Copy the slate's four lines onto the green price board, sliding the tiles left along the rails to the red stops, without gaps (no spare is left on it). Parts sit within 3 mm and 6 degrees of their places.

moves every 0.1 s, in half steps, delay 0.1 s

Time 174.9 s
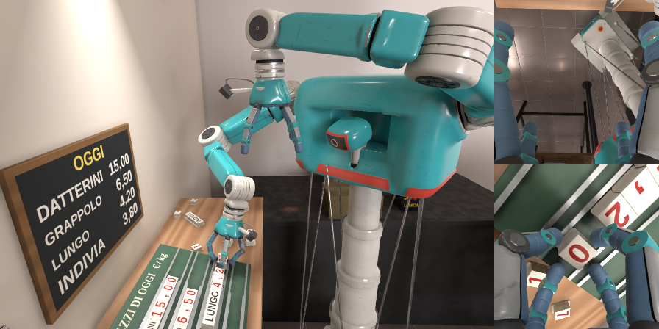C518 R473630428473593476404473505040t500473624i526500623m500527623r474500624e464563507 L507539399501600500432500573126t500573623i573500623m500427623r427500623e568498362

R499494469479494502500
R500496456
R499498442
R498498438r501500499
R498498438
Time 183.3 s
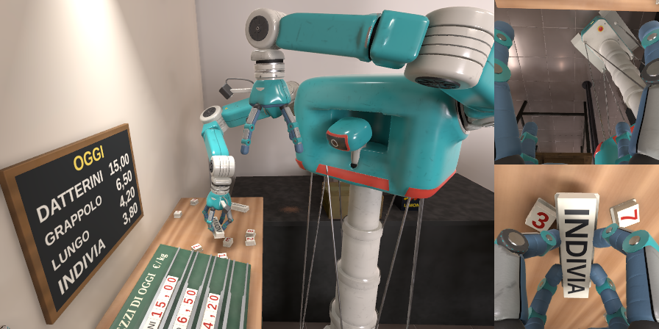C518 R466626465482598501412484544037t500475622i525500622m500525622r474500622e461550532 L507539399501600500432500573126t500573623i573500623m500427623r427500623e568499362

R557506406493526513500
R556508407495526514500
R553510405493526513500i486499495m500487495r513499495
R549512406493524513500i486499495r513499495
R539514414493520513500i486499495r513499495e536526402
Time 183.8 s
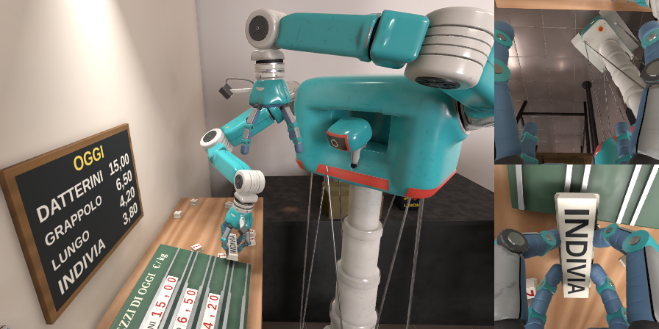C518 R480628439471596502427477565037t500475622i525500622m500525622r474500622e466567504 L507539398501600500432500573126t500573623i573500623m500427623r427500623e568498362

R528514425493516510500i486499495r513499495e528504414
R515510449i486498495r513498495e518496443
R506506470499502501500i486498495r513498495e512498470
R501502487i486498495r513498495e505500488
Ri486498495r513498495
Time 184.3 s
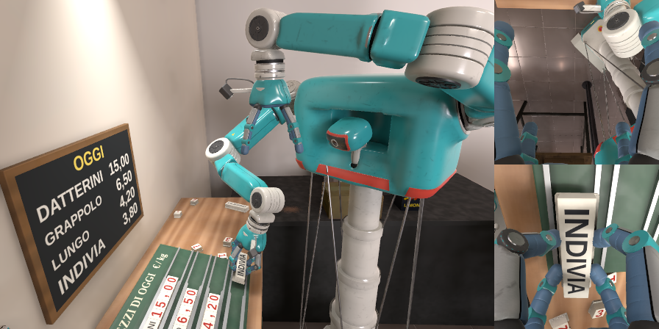C518 R486632422464593502438474574037t500475622i525500622m500525622r474500622e473570484 L507539398501600500432500573126t500573623i573500623m500427623r427500623e568498362

Ri486498495r513498495
Ri486498495r513498495
Ri486498495r513498495
Ri486498495r513498495
Rt500510496i486498495r513498495
R502498504500502500500i486498495r513498495
Ri486498495r513498495
Ri486498495r513498495
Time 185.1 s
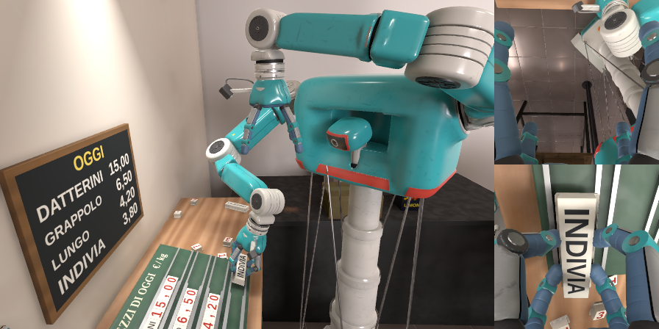C518 R486632422464593502438474574037t500475622i525500622m500525622r474500622e473570484 L507539398501600500432500573126t500573623i573500623m500427623r427500623e568498362

Ri486498495r513498495
Ri486498495r513498495
R500500500i486498495r513498495
R498506496500498500500i486497495r513497495
R498508493i486497495r513497495
R500506492i486497495r513497495
R498504490i486497495r513497495
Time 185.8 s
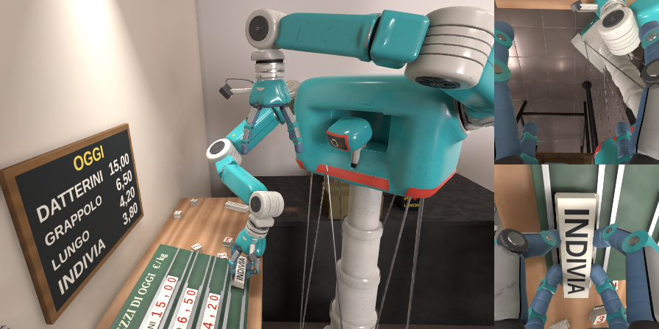C518 R486634420464593502437474574037t500475622i525500622m500525622r474500622e474570484 L507539398501600500432500573126t500573623i573500623m500427623r427500623e568498362

R502502489i486497495r513497495
R504500487499500499500i486497495r513497495
R502500489498500493500i486497495r513497495
R498498490500500489500i486497495m500488496r513497495
R496498493499500486500i486497495r513497495
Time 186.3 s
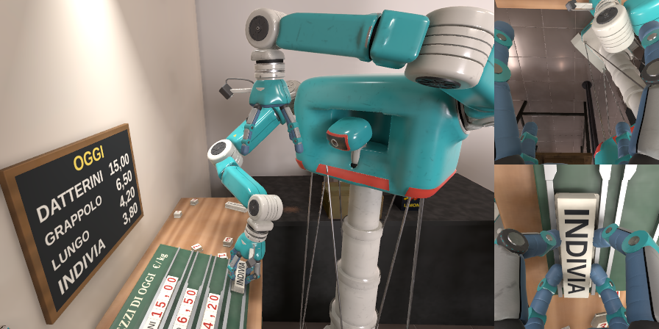C518 R486635417467594501437477574037t500475622i525500622m500525622r474500622e475570481 L507539398501600500432500573126t500573623i573500623m500427623r427500623e568498362

R497496494500500489500i486497495r513497495
R500496500500500494500i486497494r513497495
Ri486497494r513497495
R501498501i486497494r513497495
Ri486497495r513497495
Rt500505498i493498498m500493498r507498498
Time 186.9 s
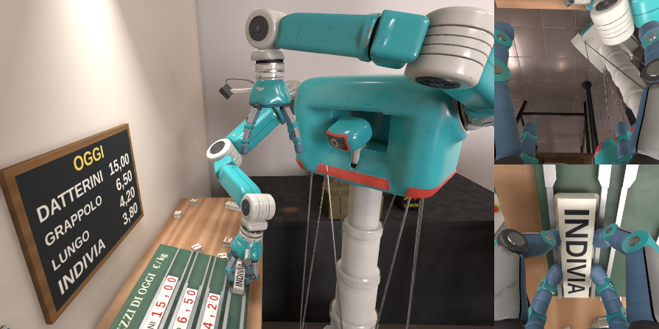C518 R485636416474596501435481574037t500475622i525500622m500525623r474500622e474570482 L507539398501600500432500573126t500573623i573500623m500427623r427500623e568498362

Rt500501500i499500500m500499500r501500500
Rt500498500i501500500m500501500r499500500
Rt500497500i503500500m500503500r497500500
Rt500496500i504500500m500504500r496500500
Rt500496500i504500500m500504500r496500500
Rm500504500r496500500
Ri502500500m500503500r498500500
Rt500499500i502500500
Rt500499500m500502500r499500500
Rt500499500
Ri501500500
R501494501
R501492501
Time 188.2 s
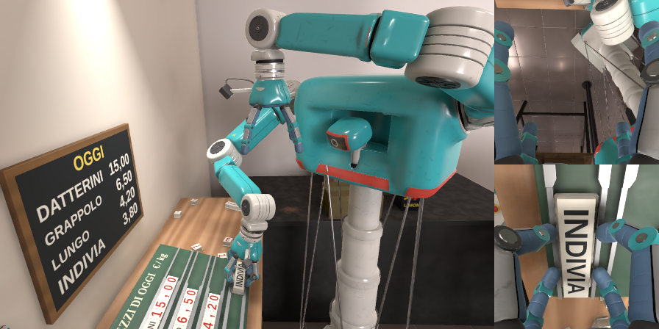C518 R485636416474596501435481574051t500468623i532500623m500533623r468500623e474570482 L507539398501600500432500573126t500573623i573500623m500427623r427500623e568498362

R503486503t500499500
R506476508
R502468527501496499500
R495464555501492496500
R487470581503484491500
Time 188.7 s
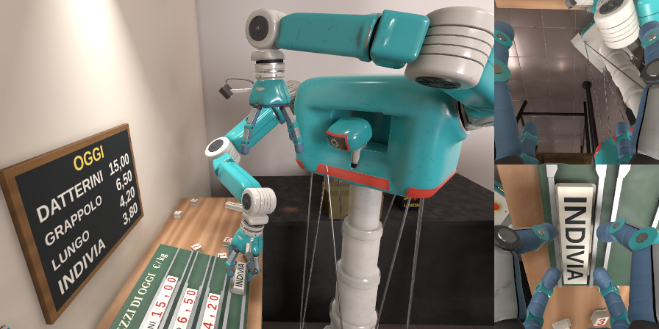C518 R486631419474597501434481573053t500467623i533500623m500533623r467500623e472568484 L507539398501600500432500573126t500573623i573500623m500427623r427500623e568498362

R479480596504476487500
R475492603506470484500
R473500603505466483500
R471506602504466481500
R471512602504466481500
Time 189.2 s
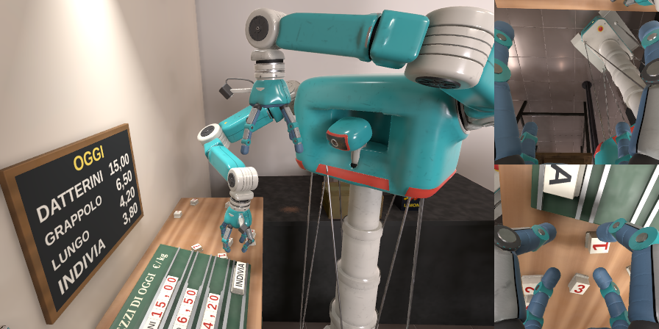C518 R480627444486599500417488555053t500467623i533500623m500533623r467500623e462560510 L507539398501600500432500573126t500573623i573500623m500427623r427500623e568498362

R474518590502470483500
R479522576501474487500
R484522556500482492500
R488520533
R495512514501498499500
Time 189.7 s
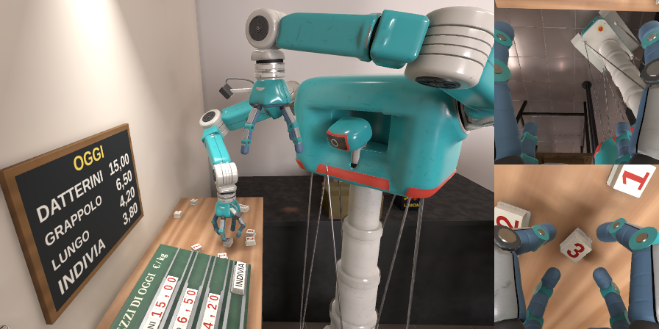C518 R474633466500600499405500531053t500467623i533500623m500533623r467500623e462551532 L507539399501600500432500573126t500573623i573500623m500427623r427500623e568498362

R502504504
hold
hold
hold
R499510501t500507500i492500500m500492500r507500500
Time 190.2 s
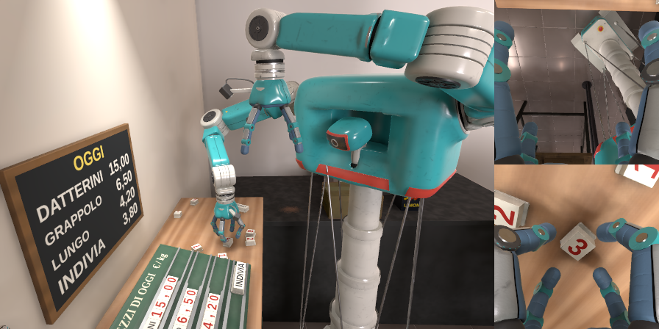C518 R473635468500600500405500530053t500467623i533500623m500533623r467500623e462551533 L507539398501600500432500573126t500573623i573500623m500427623r427500623e568498362

R497524503500498500500t500511500i489500500m500488500r511500500
R499530504t500511500i488500500m500488500r511500500
R500524506t500511500i488500500m500488500r511500500
R502514504t500511500i489500500m500489500r511500500
Rt500503499i495500498m500495498r505500498
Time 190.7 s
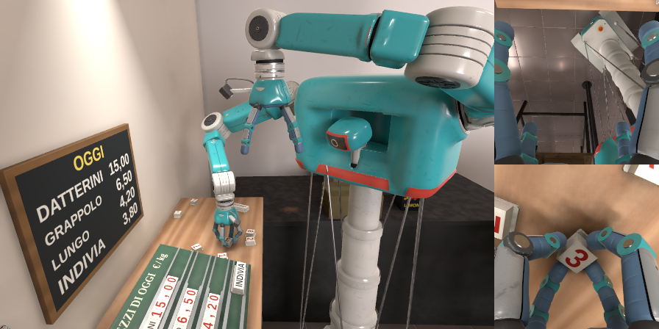C518 R473641468500600500404500530026t500480623i520500623m500520623r479500623e463554532 L507539398501600500432500573126t500573623i573500623m500427623r427500623e568498362

Rt500505497i491500495m500490495r509500495
Rt500507495i487500493m500487492r513500493
Ri488500494m500488494r512500494
Rt500507497r511500495
hold
hold
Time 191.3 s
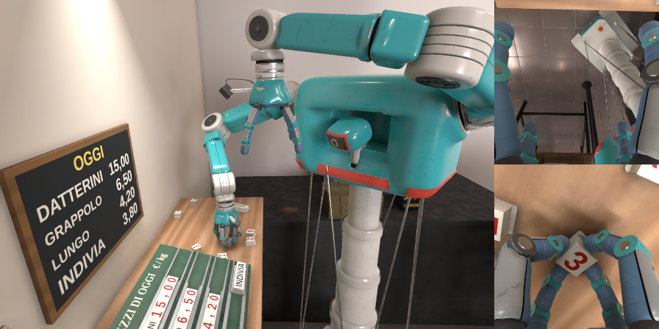C518 R473642468500600500405500530022t500482622i518500622m500517622r482500622e463555532 L507539398501600500432500573126t500573623i573500623m500427623r427500623e568498362

hold
R501494499
R501484499
R504474498
R510466493499502501500
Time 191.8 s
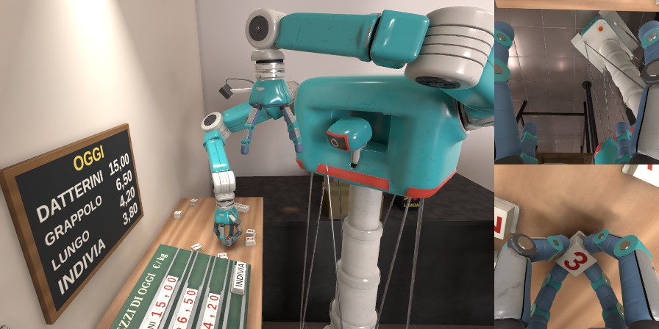C518 R473640468500600500404500530022t500482622i518500622m500517622r482500622e463554532 L507539398501600500432500573126t500573623i573500623m500427623r427500623e568498362

R515460484500508503500
R520464475500524506500
R526472467499544513500
R530482462498562517500
R531488461494574521500
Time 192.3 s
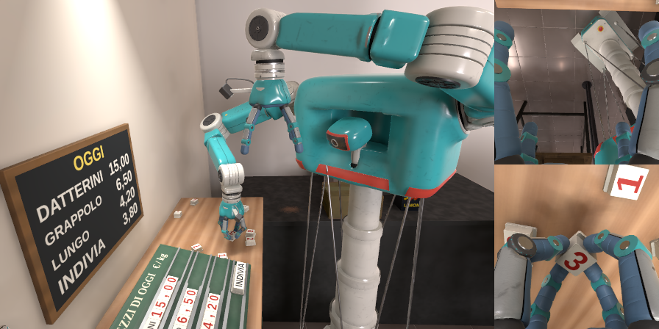C518 R478632462493600500415494552022t500482622i518500622m500517622r482500622e462554529 L507539398501600500432500573126t500573623i573500623m500427623r427500623e568498362

R531494461490580523500
R530496459487580523500
R528502458484580523500
R524504457481578523500e533558444
R520506455482564519500e520532440
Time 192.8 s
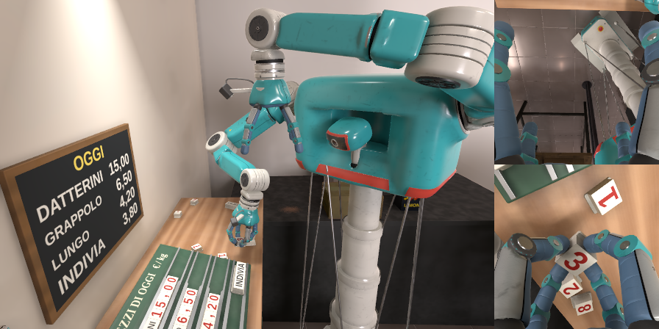C518 R485631450472596501474491596022t500482622i518500622m500517622r482500622e468570517 L507539398501600500432500573126t500573623i573500623m500427623r427500623e568498362

R515508457485548513500e509510437
R509508467492528509500e501498452
R505504477496512504500e500494467
R502500489e499496486
Re498498496
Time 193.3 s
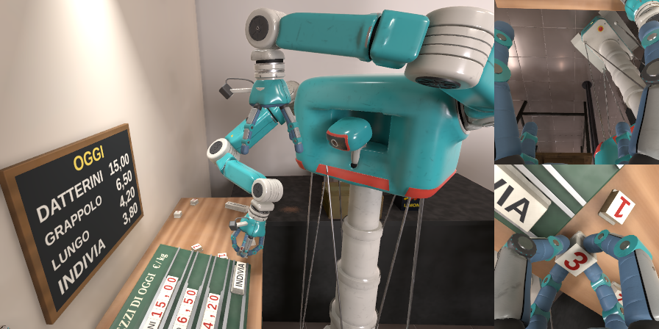C518 R487633441464593502505500600022t500482622i518500622m500517622r482500622e471574503 L507539398501600500432500573126t500573623i573500623m500427623r427500623e568498362

hold
hold
R497504494
R492510485e497492483
R495510476e493484472
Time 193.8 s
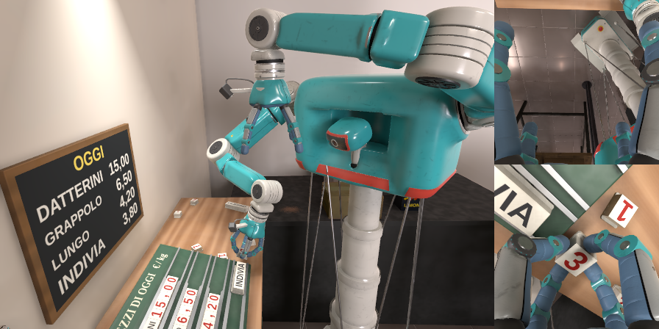C518 R487634440464593502505500600022t500482622i518500622m500517622r482500622e471574502 L507539399501600500432500573126t500573623i573500623m500427623r427500623e568498362

R496506472e499490469
R500502467
R502500466i489499495m500489495r511499495
R500500465498500496500i489499495r511499495
R500498467498500490500i489499495r511499495
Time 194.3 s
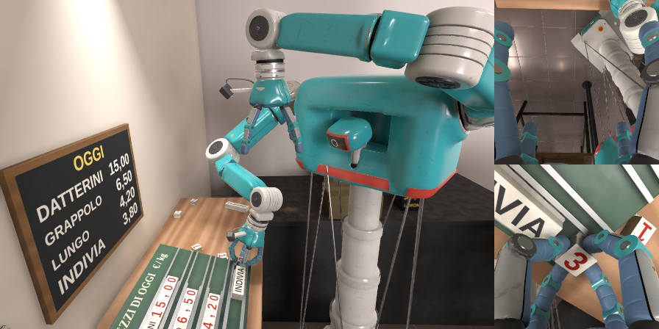C518 R486636431464593502505500600022t500482622i517500622m500517622r482500622e471572494 L507539399501600500432500573126t500573623i573500623m500427623r427500623e568499362

R496498475499500486500
R495498482499500486500i489499495r511499495
Ri489499495r511499495
R500498497497500497500i489499495r511499495
R501498501499500499500i489499495r511499495
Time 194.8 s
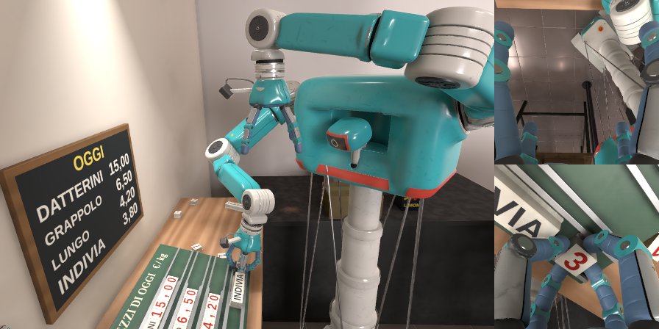C518 R485636426473596501505500600022t500482622i517500622m500517622r481500622e472571491 L507539398501600500432500573126t500573623i573500623m500427623r427500623e568498362

Ri489499495r511499495
Rt500505498i492499497m500492497r509499497
R500498503t500502499i497500499m500497499r503500499
R500498506t500499500i501500500m500501500r499500500
R500498508t500498500i502500500m500502500r498500500
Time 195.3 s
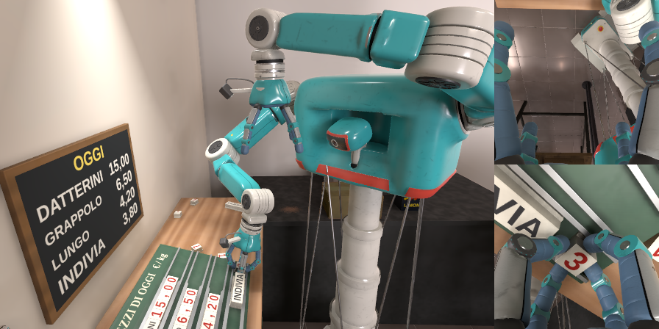C518 R485636426474596501505501600023t500482622i518500622m500518623r481500622e471571491 L507539398501600500432500573126t500573623i573500623m500427623r427500623e568498362

R500498508t500497500i504500500m500503500r497500500
R503494506t500496500i505500500m500504500r496500500
R504490504t500487500i515500500m500513500r486500500
R503480506t500487501i514500501m500513501r486500501
R501470514500498500500r489500501
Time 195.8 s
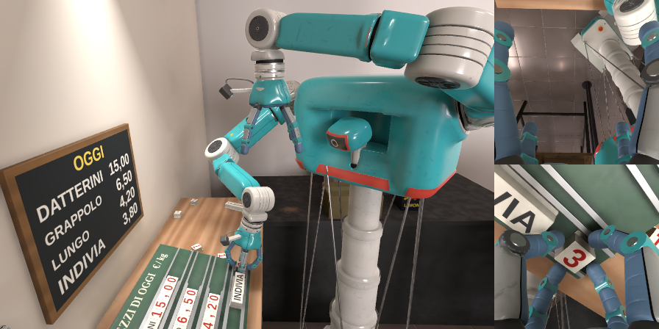C518 R486635427474596501505500600039t500473622i526500622m500526623r473500622e471571492 L507539398501600500432500573126t500573623i573500623m500427623r427500623e568499362

R487462537501492499500m500506500
R471458560504486498500t500498500
R458464578507474496500
R449472587510462493500m500501500
R444480593510456493500
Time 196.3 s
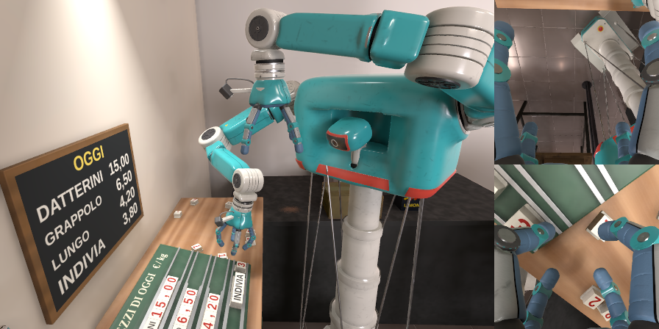C518 R478626442476597501490497599055t500466623i534500623m500534623r465500623e464563504 L507539398501600500432500573126t500573623i573500623m500427623r427500623e568499362

R442484591508456491500
R442488591508456491500
R441492590508454491500
R441496590507454493500
R438498590507454493500
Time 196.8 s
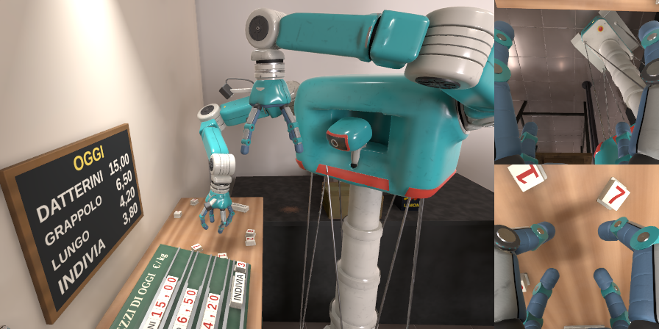C518 R463623467484599500449492586055t500466623i534500623m500534623r465500623e460546531 L507539398501600500432500573126t500573623i573500623m500427623r427500623e568499362

R438500590507454493500
R438502590507454493500
R440502589504452493500
R440504589504452493500
R438508587504454493500
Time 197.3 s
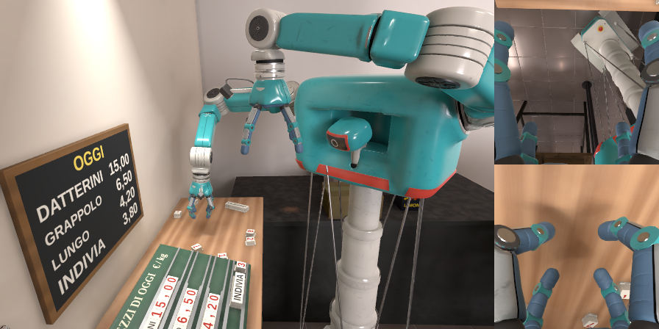C518 R446624491491600500417493556055t500466623i534500623m500534623r465500623e464531548 L507539398501600500432500573126t500573623i573500623m500427623r427500623e568499362

R438510587503454494500
R440514589503452494500
R441518584501454493500
R448520574501460493500
R457522561501468496500
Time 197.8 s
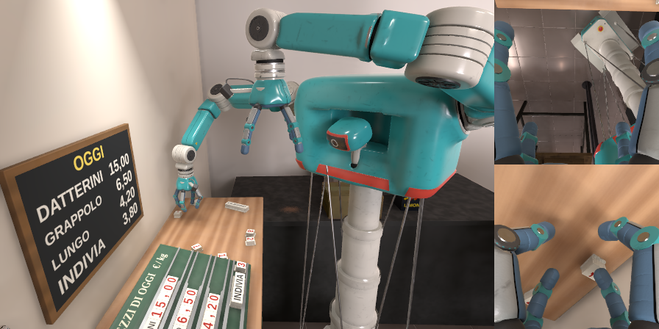C518 R429629514498600499401498517055t500466623i534500623m500534623r465500623e468527554 L507539399501600500432500573126t500573623i573500623m500427623r427500623e568499362

R475522539501480499500
R489518520
R496508507
hold
hold
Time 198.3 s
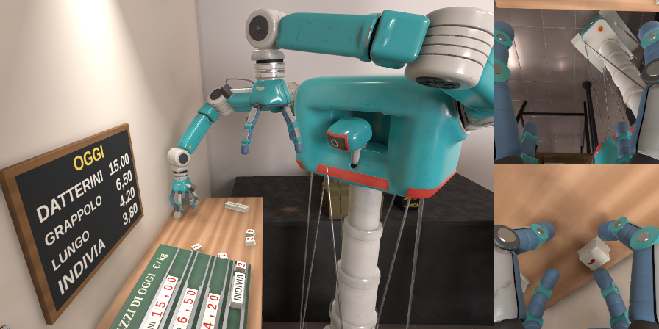C518 R424633522500600500400500505055t500466623i534500623m500534623r465500623e468531554 L507539398501600500432500573126t500573623i573500623m500427623r427500623e568498362

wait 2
R501506501
R502516504
R502518504
R500514503
R500512503
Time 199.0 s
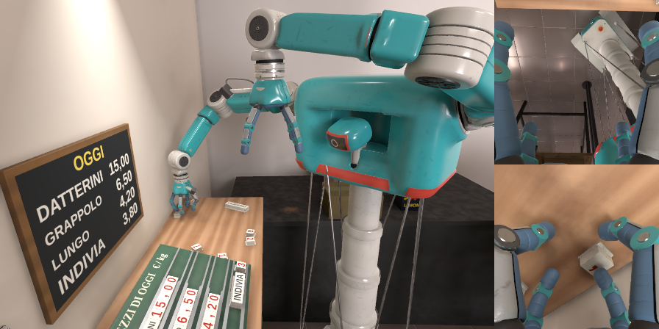C518 R424637522500600500400500505055t500466623i534500623m500534623r465500623e467534553 L507539399501600500432500573126t500573623i573500623m500427623r427500623e568498362

R501510501
R507504501
R514504499
R523504499500498497500m500501501
R530504500e502492504
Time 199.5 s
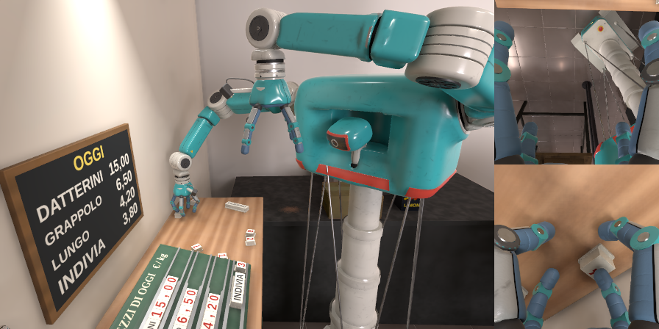C518 R425638522499600500400499505055t500466623i534500623m500534622r465500623e467534553 L507539398501600500432500573126t500573623i573500623m500427623r427500623e568498362

R527504500e500490500
R521504501
hold
hold
R506504503
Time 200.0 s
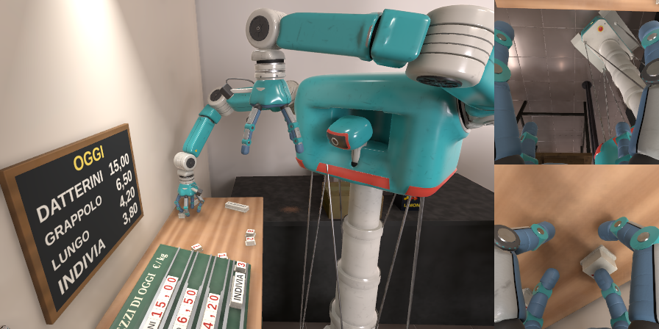C518 R430638522499600500400499504056t500466623i534500623m500535623r465500623e468532554 L507539398501600500432500573126t500573623i573500623m500427623r427500623e568498362

hold
R506502503r501500500
R506492503t500504500i494500499m500495500r506500499
R503484503t500508498i489500497m500489498r512500497
R494480500500502500500t500510497i485500496m500485496r515500496
R486480501500502503500t500498501i503500501m500502501r497500501
R473486502500502506500t500495502m500506502
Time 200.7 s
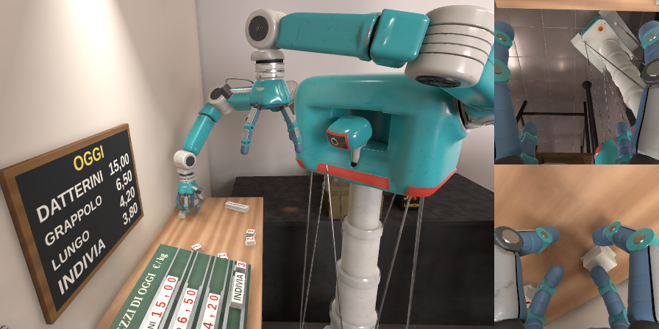C518 R430636522500600500400500505041t500472622i526500621m500527621r475500621e468530554 L507539399501600500432500573126t500573623i573500623m500427623r427500623e568498362

R462492503
R470500503500500503500
R485504502t500499500m500502500r498500500
R494502500
R499500501
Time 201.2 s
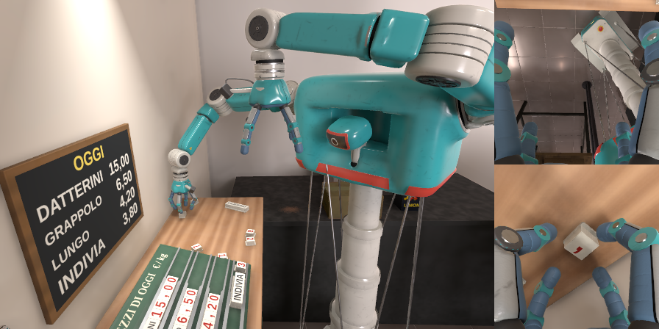C518 R422635522497600500400497506051t500467623i533500623m500532623r467500623e467531553 L507539398501600500432500573126t500573623i573500623m500427623r427500623e568498362

hold
hold
R500510500500496500500t500505500i496500500m500495500r504500500
R497522500499492501500t500513500i488500500m500488500r512500500
R497528500i488500500m500488500r512500500
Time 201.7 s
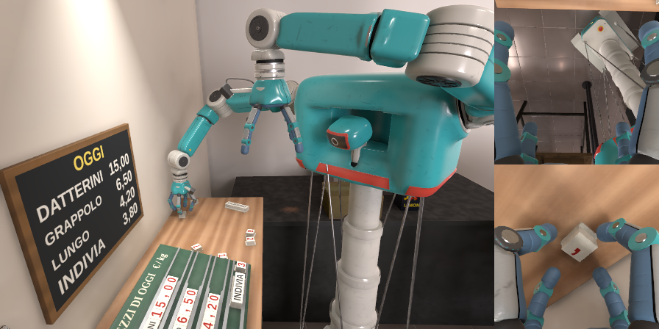C518 R422638522496600500400496503044t500472624i530500623m500530623r470500623e467534552 L507539398501600500432500573126t500573623i573500623m500427623r427500623e568498362

R497524500501496501500t500513500i488500500m500487500r512500500
R500514500t500506500i488500500m500488500r512500500
Rt500506500i494500500m500494500r506500500
Rt500501499i499500499m500499499
Rt500505498i494500497m500493497r506500497
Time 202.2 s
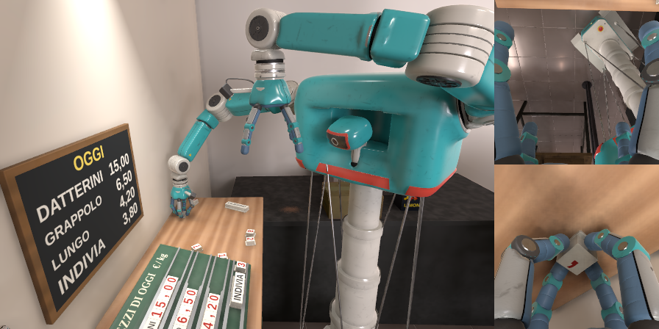C518 R421641522496600500400496501023t500482624i519500625m500519625r481500624e466537550 L507539398501600500432500573126t500573623i573500623m500427623r427500623e568498362

Rt500508496i488500494m500488494r511500494
Rt500511495i484500493m500484493r514500493
Ri485500493r514500493
Rm500485493
R500496500
R504484498
R508468494
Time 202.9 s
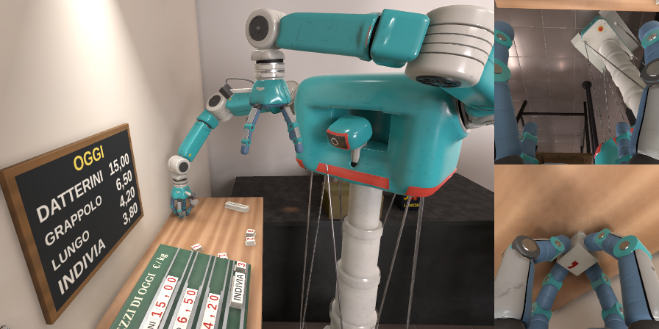C518 R421642522496600500400496501021t500483623i519500624m500518624r482500624e466537550 L507539399501600500432500573126t500573623i573500623m500427623r427500623e568498362

R527452476499504501500
R548444457499510501500
R569450441499524504500
R581466431499538507500
R584478425497550509500
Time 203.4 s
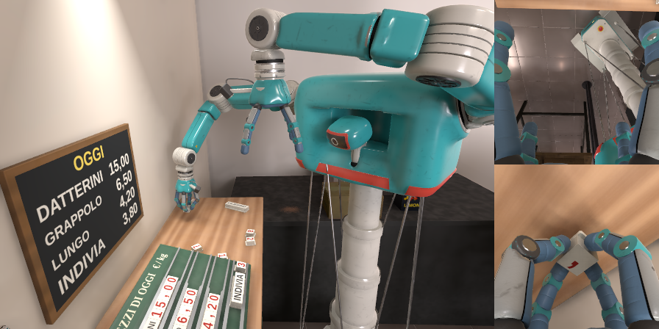C518 R431631514494600500401494510021t500483623i519500624m500518624r482500624e468527554 L507539399501600500432500573126t500573623i573500623m500427623r427500623e568498362

R582486423496556510500
R582492423495556512500
R583496419495558512500
R581500419493558510500
R579502418492556512500e481568447
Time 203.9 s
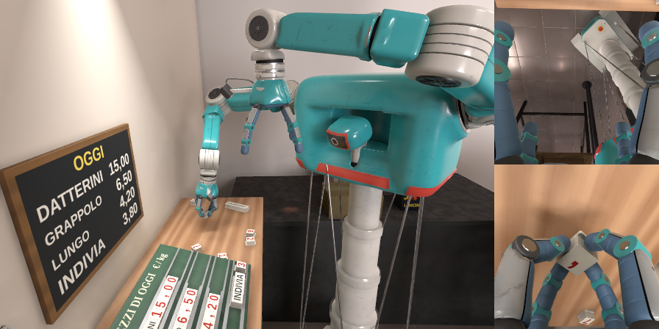C518 R453627492484599503418485556021t500483623i519500624m500518624r482500624e466532550 L507539399501600500432500573126t500573623i573500623m500427623r427500623e568498362

R578506419491556513500
R575506417491556513500
R573508415488556513500
R570508413486556515500
R565510410488554513500
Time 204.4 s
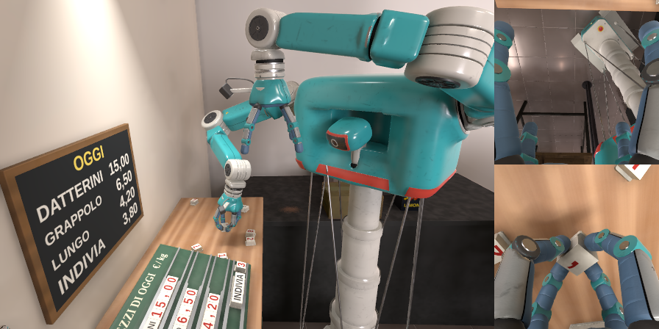C518 R473629469474596504459485590021t500483623i519500624m500518624r482500624e463555532 L507539399501600500432500573126t500573623i573500623m500427623r427500623e568498362

R559512407486552512500e530578394
R545512413486544512500e525548397
R531510425489534509500e515518405
R516506444492520506500e507500430
R507502466497510503500e503494459
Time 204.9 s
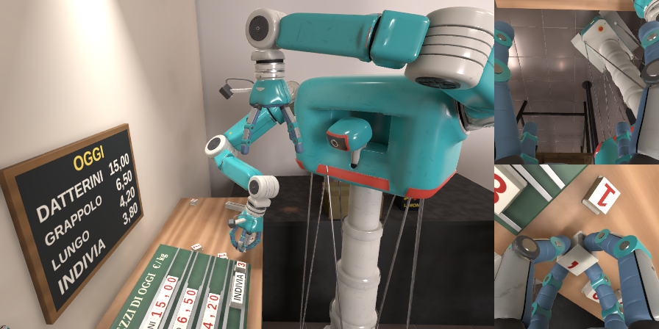C518 R487633446465594506503494600021t500483623i519500624m500518624r482500624e469572504 L507539398501600500432500573126t500573623i573500623m500427623r427500623e568499362

R502500486e501496482
hold
hold
hold
R498502493
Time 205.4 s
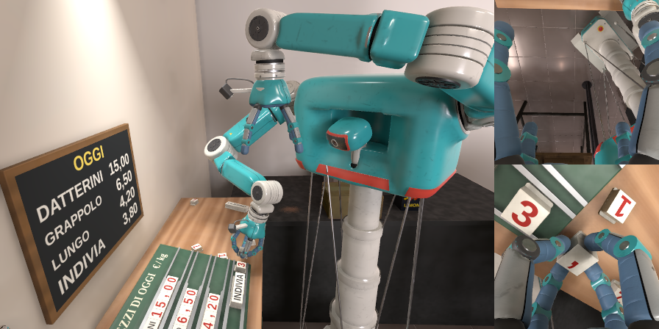C518 R487634441465593507507496600021t500483623i519500624m500518624r482500624e470571498 L507539398501600500432500573126t500573623i573500623m500427623r427500623e568498362

R495508482499498501500
R493508475
R496506472
R500502467m501486493r515500492
R503500465
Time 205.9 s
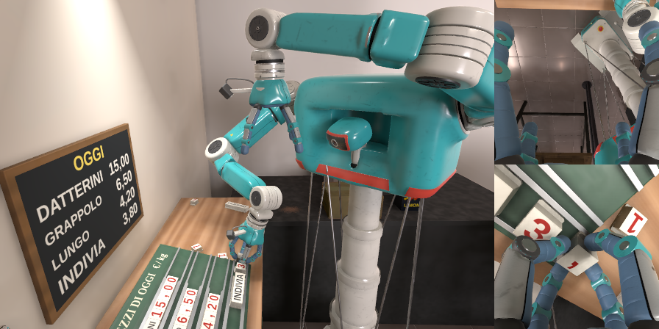C518 R486636435464593506506496600021t500483623i519500624m500518624r482500624e471572495 L507539399501600500432500573126t500573623i573500623m500427623r427500623e568498362

R500502465500500494500
R499502469500500489500t500509496m501486494
R498502476499500486500m501486494r514500493
R496502480499500486500m501486493
Rm501486493
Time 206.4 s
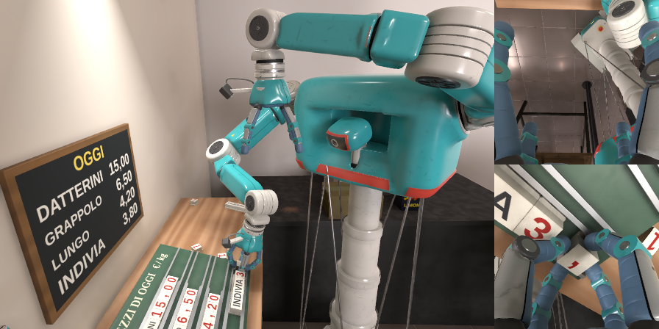C518 R486636427472596506506496600021t500483623i519500624m500518624r482500623e472571489 L507539399501600500432500573126t500573623i573500623m500427623r427500623e568498362

Rm501486493
R500500500499500499500m502486494
Rm502486494
Rm502486494
Rt500508496i487500494m501488494r513500494
R499500504t500503499i494500498m501495498r505500498
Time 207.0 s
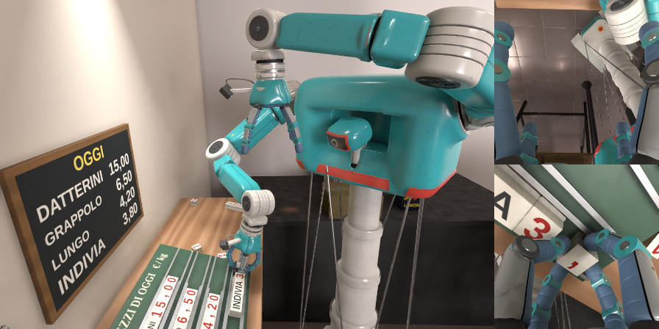C518 R486636425474596505506496600021t500483623i519500623m500518623r482500623e472571488 L507539399501600500432500573126t500573623i573500623m500427623r427500623e568498362

R500500508t500499500i501500500m500501500r499500500
R499500510t500498500i502500500m500502500r498500500
R499500510t500497500i504500500m500503500r496500500
R500498508t500496500i505500500m500504500r495500500
R502494507t500490500i512500500m500509500r489500500
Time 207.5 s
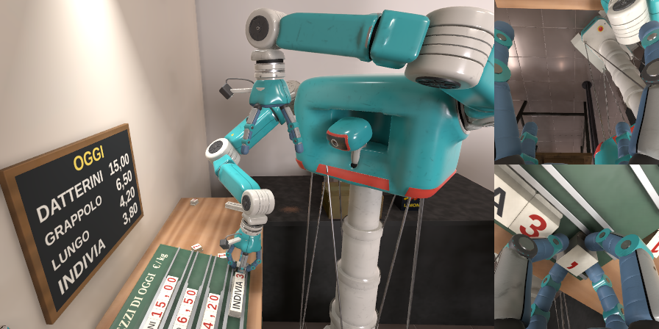C518 R486636426474596505506496600027t500480624i520500623m500521624r479500623e472571489 L507539398501600500432500573126t500573623i573500623m500427623r427500623e568498362

R504484507t500487500i517500500m500512500r485500500
R508474512i512500500r490500500
R513466536503490497500i505500500r495500500
R517462564505474494500
R516470589508452488500
